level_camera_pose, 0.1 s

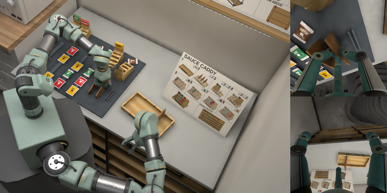R 100 1337 597, 0 100 0, -42 0 91, 142, tips 0 -82 147, 71 41 147, -71 41 147. L -105 1508 1042, 0 100 0, 85 0 -52, 0, tips 0 11 146, 7 -4 144, -4 -4 145. Base. Camera 1575, 7 84 54, 100 -9 0
R525834399500600500458500591142t500500500i500500500m500500500 L474877510500600500585500448000t500500500i500500500m500500500 B500500500

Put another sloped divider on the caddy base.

L474872510500600500585500448021t500478486i476514480m524516478
